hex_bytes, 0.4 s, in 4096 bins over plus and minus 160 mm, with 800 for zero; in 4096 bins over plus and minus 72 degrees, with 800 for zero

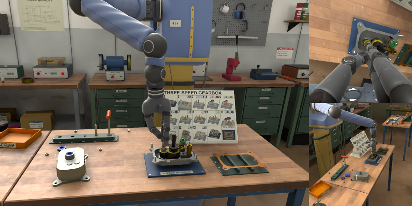R 25 417 836, 7 100 2, 95 -8 30, 0, tips 0 22 172, 15 27 192, -15 28 192. Base. Camera 552, 1 31 95, 100 -2 0

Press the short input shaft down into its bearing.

80C7F989D800800800FF98008018008007F17F6800800800800800800
